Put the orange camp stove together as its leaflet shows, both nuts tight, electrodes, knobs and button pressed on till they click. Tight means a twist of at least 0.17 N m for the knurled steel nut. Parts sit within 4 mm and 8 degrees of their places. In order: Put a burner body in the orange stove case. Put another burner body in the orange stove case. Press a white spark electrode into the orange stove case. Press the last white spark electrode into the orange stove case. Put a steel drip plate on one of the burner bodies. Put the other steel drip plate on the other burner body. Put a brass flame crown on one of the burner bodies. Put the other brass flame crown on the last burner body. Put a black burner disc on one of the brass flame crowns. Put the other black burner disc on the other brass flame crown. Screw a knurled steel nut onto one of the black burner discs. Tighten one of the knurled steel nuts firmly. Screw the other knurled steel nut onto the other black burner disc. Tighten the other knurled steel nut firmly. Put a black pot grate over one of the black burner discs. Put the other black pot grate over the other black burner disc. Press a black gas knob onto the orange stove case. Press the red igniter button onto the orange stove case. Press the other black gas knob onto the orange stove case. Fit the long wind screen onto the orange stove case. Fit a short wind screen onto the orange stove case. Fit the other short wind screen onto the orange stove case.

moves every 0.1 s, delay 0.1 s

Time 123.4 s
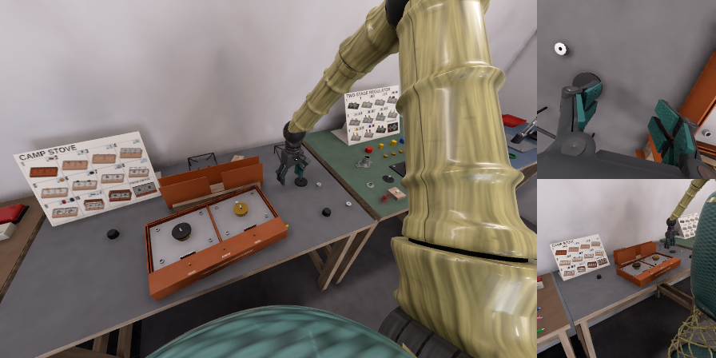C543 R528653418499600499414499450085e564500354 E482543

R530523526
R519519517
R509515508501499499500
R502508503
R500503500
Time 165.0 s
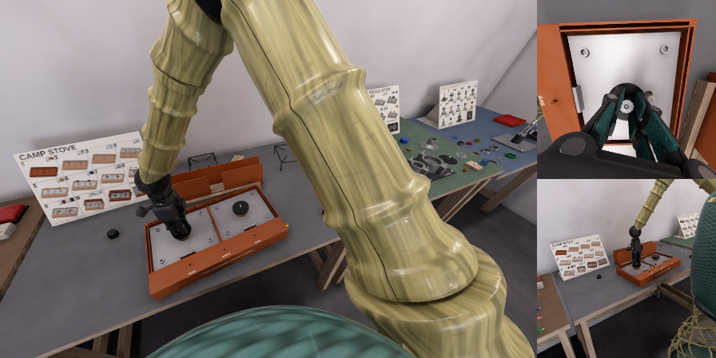C543 R422649348500600500484500599018e491493330 E482543

R500499500500462500500e519510523
R501500501500449500500e526516533
R501501501500445500500
R500500499500445500500e525520531
R499500498500445500500e525523531
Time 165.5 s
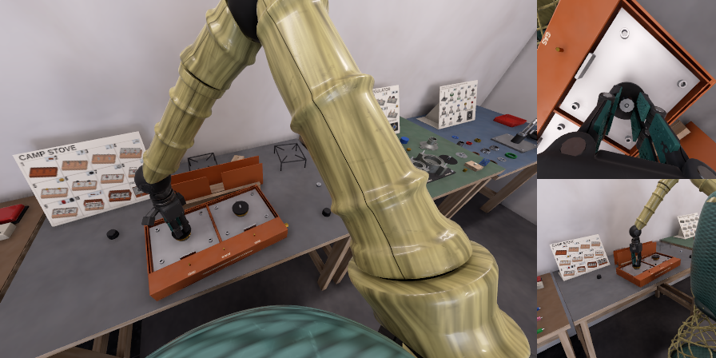C543 R422649348500600499418500557027e500499341 E482543

R500500500500445500500e524523528
R501501501500445500500e522525526
R500500500500446500500e520525524
R499500499500445500500e518524522
R500500500500446500500e516523519
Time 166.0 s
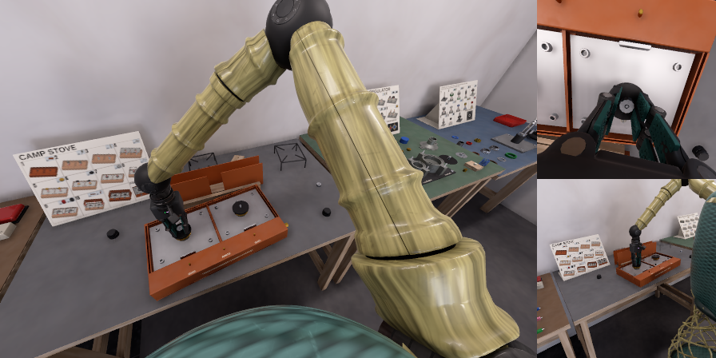C543 R422648348500600499409499458027e513512356 E482543

R500501500500447500500e515523517
R500500500500447500500
R500500499500447500500e512520513
R500500499500448500500e512521513
R500501500500448500500
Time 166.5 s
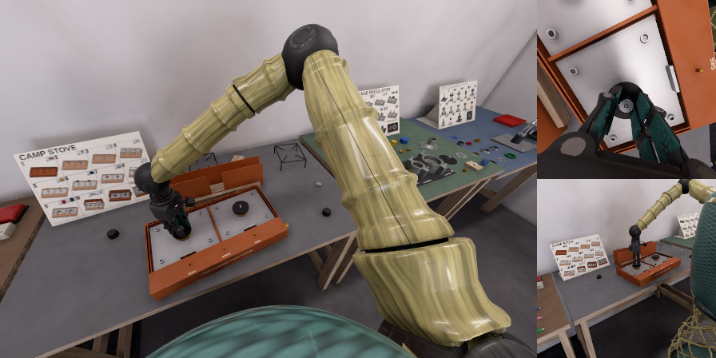C543 R422648348500600499489499401027e521524365 E482543

R500500500500447500500e509517509
R500500499500447500500e509518509
R500500500500448500500e507517508
R499500500500449501500e507515507
R500501500500449500500e506515507
